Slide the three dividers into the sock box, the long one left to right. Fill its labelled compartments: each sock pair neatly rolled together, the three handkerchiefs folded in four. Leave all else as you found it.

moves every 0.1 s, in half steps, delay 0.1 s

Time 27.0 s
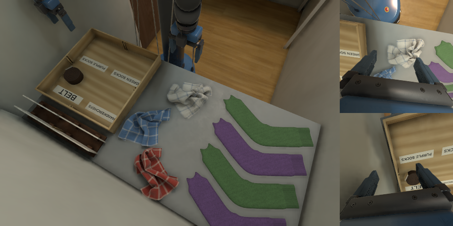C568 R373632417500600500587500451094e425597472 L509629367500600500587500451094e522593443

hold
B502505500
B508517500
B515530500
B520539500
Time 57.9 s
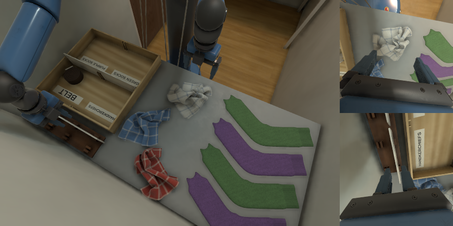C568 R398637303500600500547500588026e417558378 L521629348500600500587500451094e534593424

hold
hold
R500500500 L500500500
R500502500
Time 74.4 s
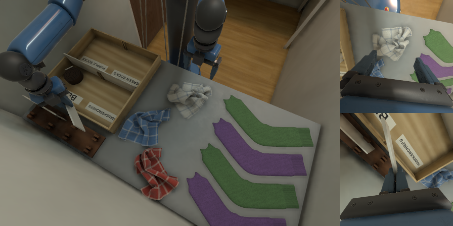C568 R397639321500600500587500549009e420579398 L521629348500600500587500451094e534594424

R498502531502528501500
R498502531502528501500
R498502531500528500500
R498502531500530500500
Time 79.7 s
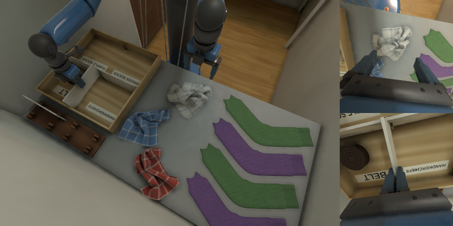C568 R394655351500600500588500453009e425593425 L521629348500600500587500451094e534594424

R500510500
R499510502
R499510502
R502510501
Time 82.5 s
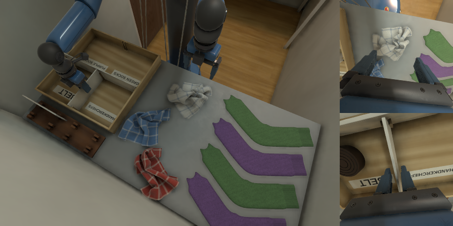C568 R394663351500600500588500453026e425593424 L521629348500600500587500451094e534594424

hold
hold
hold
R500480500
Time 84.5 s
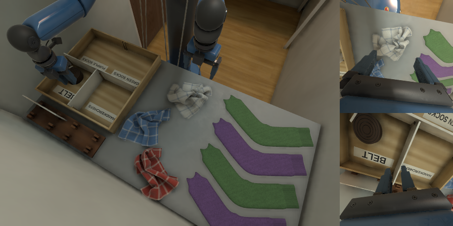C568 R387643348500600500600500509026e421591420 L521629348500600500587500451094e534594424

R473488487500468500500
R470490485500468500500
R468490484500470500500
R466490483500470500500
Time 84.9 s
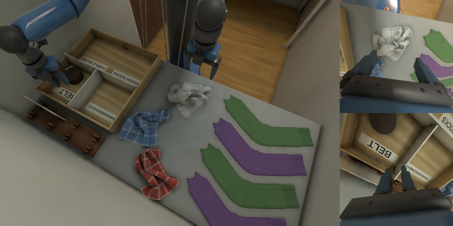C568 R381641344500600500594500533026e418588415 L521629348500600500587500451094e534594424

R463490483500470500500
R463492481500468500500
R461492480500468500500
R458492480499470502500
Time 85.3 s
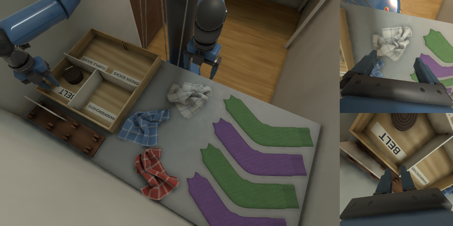C568 R373639340500600501584499555026e412584409 L521629348500600500587500451094e534594424

R456492479499470502500
R455494478500470500500
R454496476500470500500
R452496475500468500500
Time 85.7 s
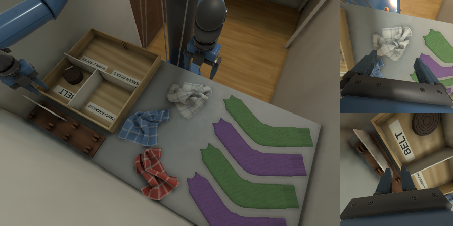C568 R363638335500600501569500573026e405577402 L521629348500600500587500451094e534594424

R448496474500468500500
R446496473499470502500
R451498474499472502500
R470498485500482500500
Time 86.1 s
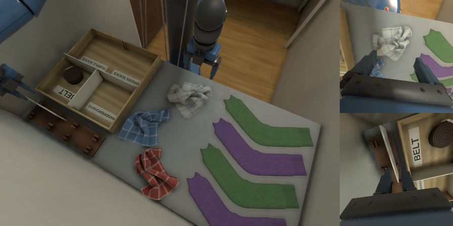C568 R351638329500600501550500587026e396566394 L521629348500600500587500451094e534594424

hold
hold
hold
hold
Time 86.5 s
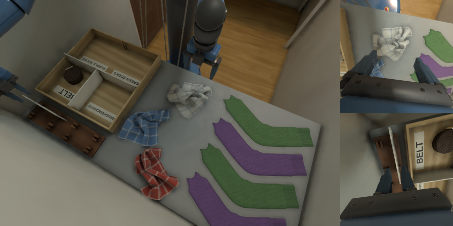C568 R350638329500600501548499588026e395564393 L521629348500600500587500451094e534594424

R500500500
R500504500 L500504500
R500516500e501518503 L500516500e500516500
R500530500e501536503 L500530500e500534500
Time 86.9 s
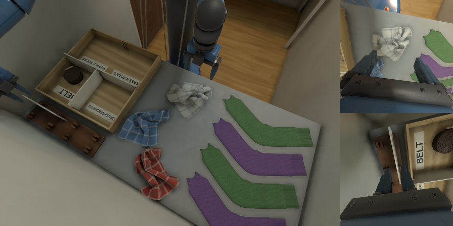C568 R350639329500600501548500588026e395565393 L521631348500600500587500451094e534595424

R500544500e499544502 L500542500e500542500
R498552499e498540499 L500552500e501542503
R500552500e498542499 L500552500e501542503
R500544500e500544500 L500544500e500542500
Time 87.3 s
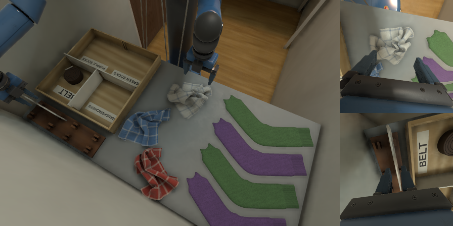C568 R350651329500600501548499588026e395574392 L521642348500600500587500451094e534604424

R500540500e502544501 L500540500e500542500
R500540500e502544501 L500542500e500542500
R500536500e501546503 L500536500e500542500
R500522500e502542504 L500522500e499536497
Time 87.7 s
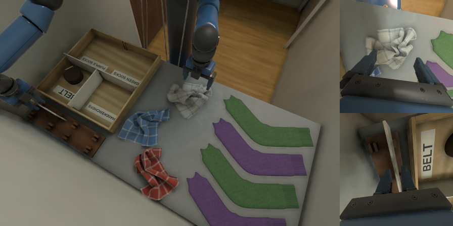C568 R350659329500600501548500588026e395584393 L521651348500600500587500451094e534614424

R500508500
hold
hold
hold
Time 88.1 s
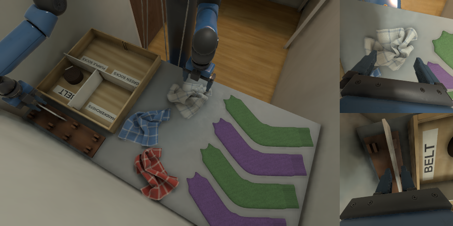C568 R350660329500600501548500588026e395586393 L521652348500600500587500451094e534616424

hold
R500500500498500499474
hold
hold
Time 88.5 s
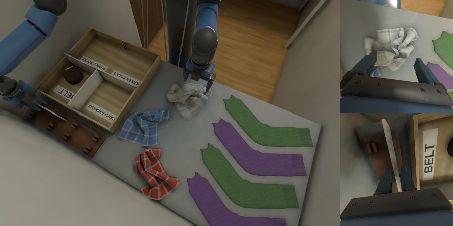C568 R350660329500600500548500588026e395587393 L521652348500600500587500451094e534616424

R502500501
hold
hold
hold
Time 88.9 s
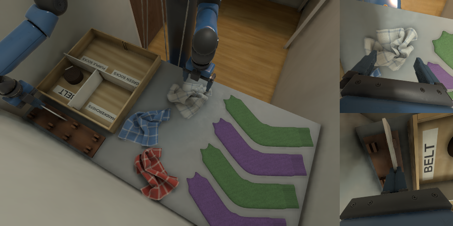C568 R350660329500600500548500588004e395587393 L521652348500600500587500451094e534616424

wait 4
R500496500 L502496501
R500484500e501486503 L502484501e499484502
R500466500e501470503 L500468500e500466500
R500452500e501462503 L499456502e501458498
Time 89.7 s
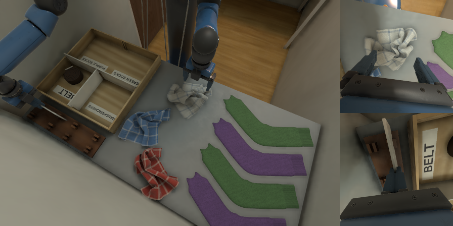C568 R350658329500600500548500588004e395584393 L521649348500600500587500451094e534613424

R502448501e502464504 L499450502e499460497
R502456501e501464503 L500454500e499460497
R500460500e500462500 L500460500e500460500
R498460499e500462500 L500462500e500460500
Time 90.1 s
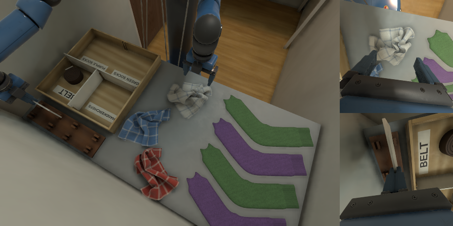C568 R350648329500600500548500588004e396575394 L521639348500600500587500451094e534604423

R498460499e500462500 L500462500e500460500
R500462500e502462501 L502462501e500460500
R500468500e500462500 L502468501e501460503
R500482500e500466500 L500482500e501466505
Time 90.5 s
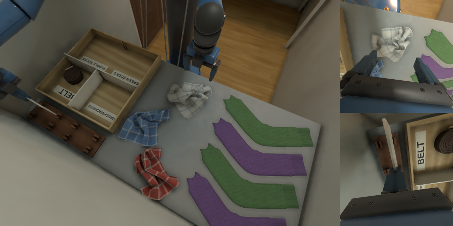C568 R350639329500600500548500588004e396567393 L521631348500600500587500451094e534596423

Re500484500 Le501482503
R500500500 L500500500
R500498500500500500500
hold
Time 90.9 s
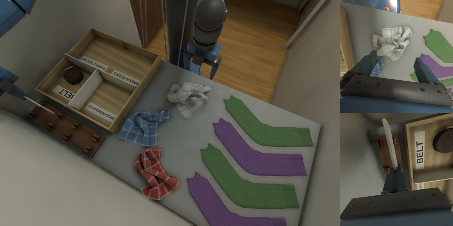C568 R350638329500600500548500588004e395565393 L521630348500600500587500451094e534594424

hold
R514496512500508500500
R535494532500520500500
R550494545500526500500
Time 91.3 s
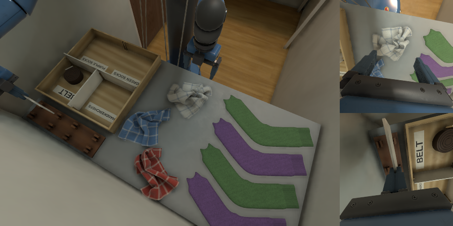C568 R352637331500600500552500586004e399571398 L521630348500600500587500451094e534594424

R554494547500528500500
R552494546500530500500
R550494545500530500500
R549496547501528498500
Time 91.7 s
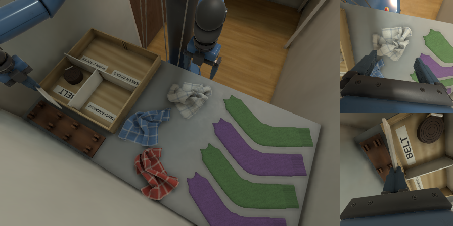C568 R363636341499600499569501572004e409583409 L521629348500600500587500451094e534594424

R547496546501528498500
R548496544503530499500
R547496543503530499500
R547498543500528500500
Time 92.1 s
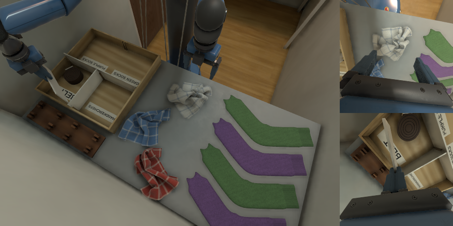C568 R374635351499600500583501555004e417590419 L521629348500600500587500451094e534594424

R546498545500528500500
R544498544501528498500
R542498543501528498500
R540500542500528500500
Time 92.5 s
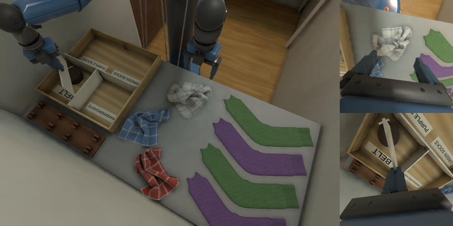C568 R384635360500600500593501536004e424594429 L521629348500600500587500451094e534594424

R540500542500526500500
R541500540501526498500
R541502540501526498500
R540502542500524500500
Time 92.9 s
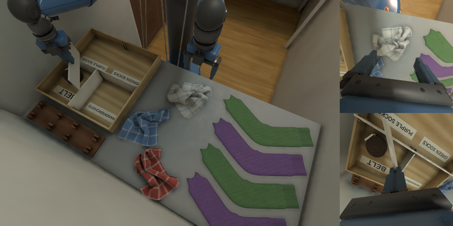C568 R393635369500600500599500516004e430597439 L521629348500600500587500451094e534594424

R539502541500524500500
R539502541500526500500
R539502541501526498500
R537504540501526498500
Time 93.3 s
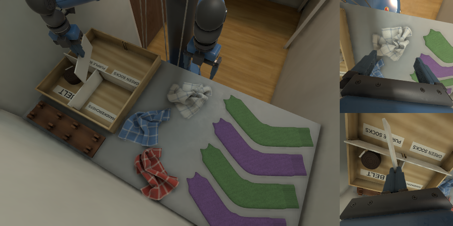C568 R402635379499600500600501496004e435598450 L521629348500600500587500451094e534594424

R537504540500526500500
R537504540500524500500
R535504539500524500500
R535506539500526500500
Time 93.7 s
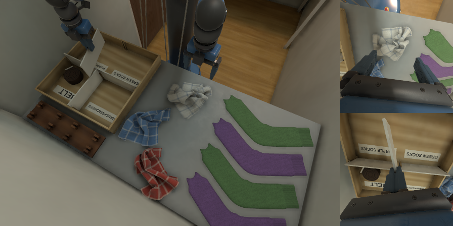C568 R410636387499600500597501477004e440597460 L521629348500600500587500451094e534594424

R534506538501526498500
R534506538501526498500
R534506538500526500500
R523504527500518500500
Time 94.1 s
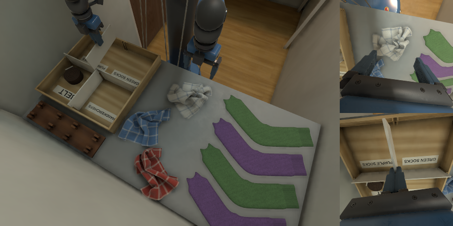C568 R417638396500600500591501458004e443595471 L521629348500600500587500451094e534594424

R509502512
hold
hold
hold
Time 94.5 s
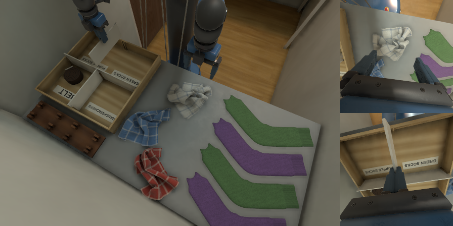C568 R419638399500600500588500453004e443595473 L521629348500600500587500451094e534594424

hold
R502502501
R502506501
R500510500
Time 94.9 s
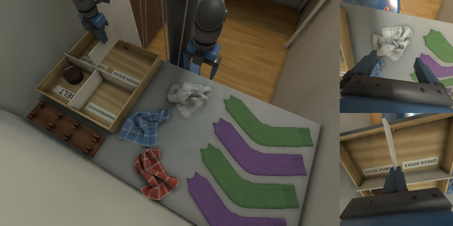C568 R420639398500600501588500453004e443595473 L521629348500600500587500451094e534594424

R500512500
R500512500
R501510498
R501508498497500501500
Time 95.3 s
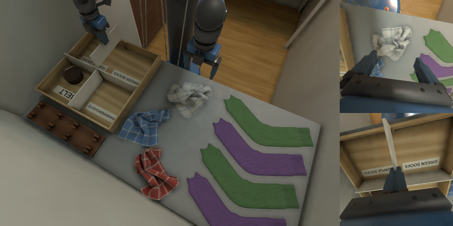C568 R420641398500600501588500453004e443594474 L521629348500600500587500451094e534594424

R498508499
R498508499500500500500
R500506500
R499506497
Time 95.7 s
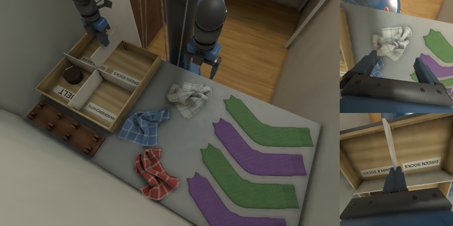C568 R419643398500600500588500453004e443594474 L521629348500600500587500451094e534594424

R499506497
R498506499
R500506500
R500506500
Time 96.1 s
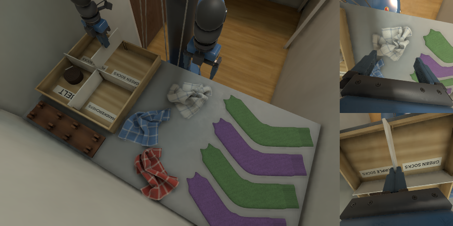C568 R419645398500600500588500453004e443594474 L521629348500600500587500451094e534594424

R500508500
R500508500
R500508500
R500508500
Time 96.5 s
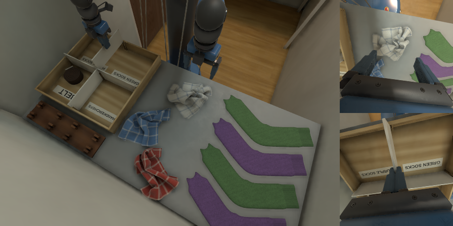C568 R419647398500600500588500453004e443594474 L521629348500600500587500451094e534594424

R500510500
R500510500
R502510501
R500510500
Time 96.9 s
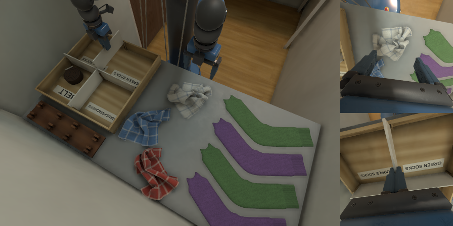C568 R419649398500600500588500453004e443594474 L521629348500600500587500451094e534594424

R500506500
R500502500
hold
hold
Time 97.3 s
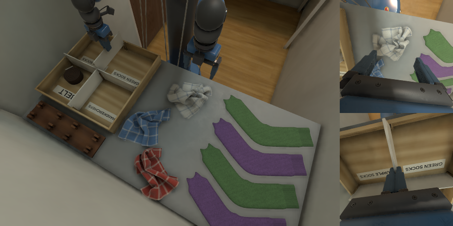C568 R419650398500600500588500453004e443594474 L521629348500600500587500451094e534594424

hold
R500502500
R500508500
R500510500
R500510500
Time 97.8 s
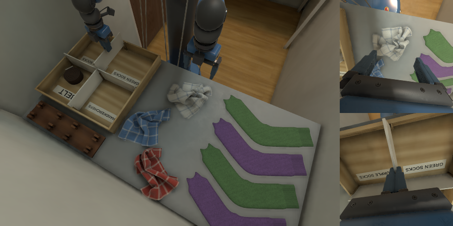C568 R419652398500600500588500453004e443594474 L521629348500600500587500451094e534594424

R500510500
R500510500
R500510500
R500512500
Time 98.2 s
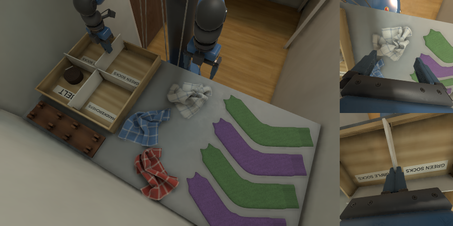C568 R419654398500600500588500453004e443594474 L521629348500600500587500451094e534594424

R500510500
R500510500
R500510500
R500510500
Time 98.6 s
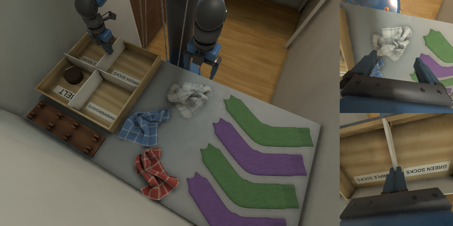C568 R419657398500600500588500453004e443594474 L521629348500600500587500451094e534594424

R500510500
R500508500
R500508500
R500508500
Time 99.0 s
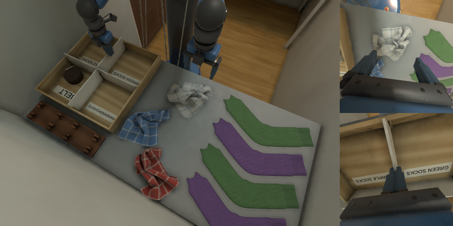C568 R419659398500600500588500453004e443594474 L521629348500600500587500451094e534594424

R500506500
R500504500
R500506500
R500506500
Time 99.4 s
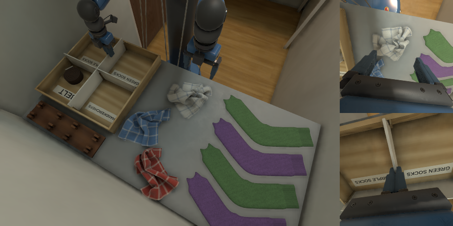C568 R419660398500600500588500453004e443594474 L521629348500600500587500451094e534594424

R500500500
hold
hold
hold
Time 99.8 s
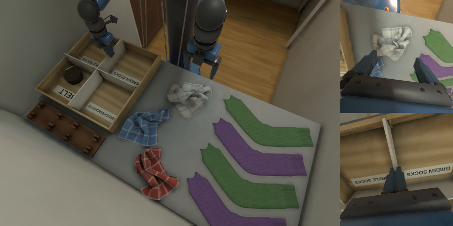C568 R419660398500600500588500453004e443594474 L521629348500600500587500451094e534594424

hold
hold
R500500500500500500526
hold
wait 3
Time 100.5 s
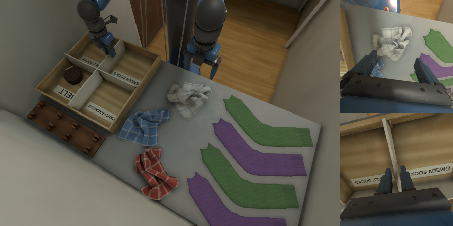C568 R419660398500600500588500453030e443594474 L521629348500600500587500451094e534594424

hold
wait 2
R500476500
R500450500
R500442500
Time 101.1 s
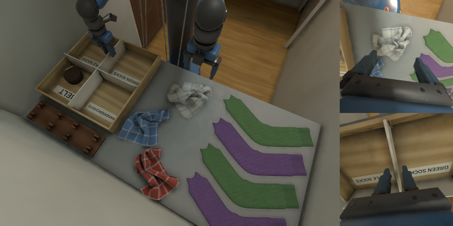C568 R419655398500600500588500453030e443594474 L521629348500600500587500451094e534594424

R502444501
R502444501
R500444500
R498444499
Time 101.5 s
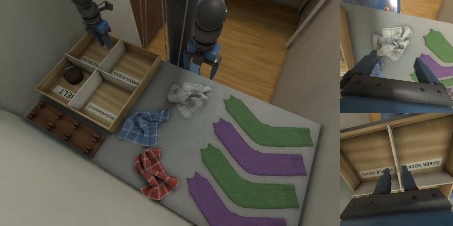C568 R419642398499600500588500453030e443594474 L521629348500600500587500451094e534594424

R498448499
R500468500
hold
hold
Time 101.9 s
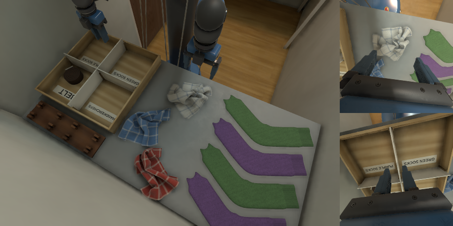C568 R419635398500600500588500453030e443595472 L521629348500600500587500451094e534594424

hold
B500501500
B500506500
B500512500
B499518500
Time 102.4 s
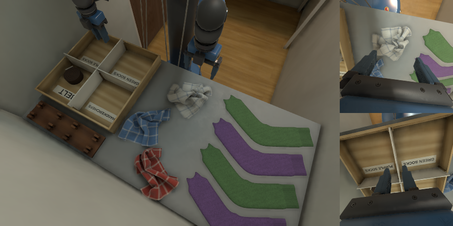C568 R421636397500600500588500453030e445595471 L523629347500600500587500451094e536594422

B499524500
B499530500
B499535500
B498539500
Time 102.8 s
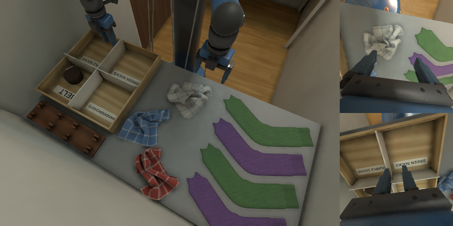C568 R433635391500600500588500453030e456595465 L535629341500600500587500451094e548594417

B498543501
B499547501
B499550500
B498553500
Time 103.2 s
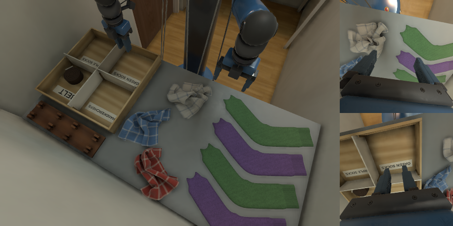C568 R451635381500600500588500453030e474595456 L553629332500600500587500451094e566594407

B498555500
B498556500
B498556500
B498556500
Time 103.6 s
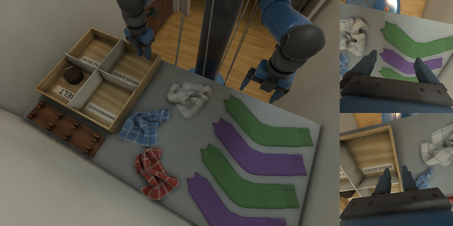C568 R473635370500600500588500453030e496595444 L575629320500600500587500451094e588594396

B498555501
B498553501
B498550500
B499548500
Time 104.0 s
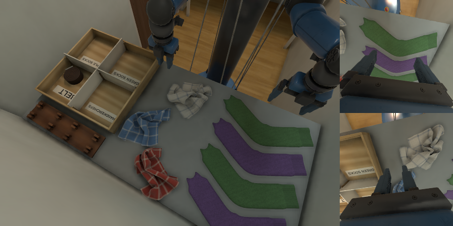C568 R494635359499600500588500453030e517595433 L596630310500600500587500451094e609594385

B499545500
B499541500
B498536500
B499531500
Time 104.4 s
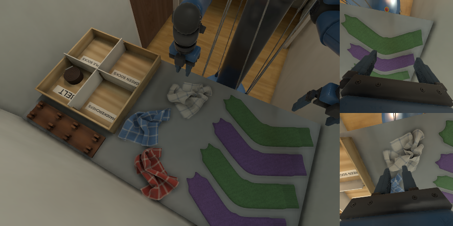C568 R510635350499600500588501453030e533595425 L613630301500600500587500451094e625594377

B499525500
B499520500
B499513500
B500507500
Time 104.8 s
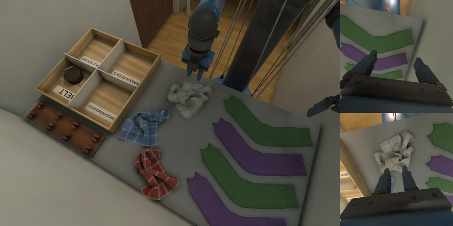C568 R519635346499600500588501453030e541595421 L621630297500600500587500451094e633594373

hold
hold
hold
hold
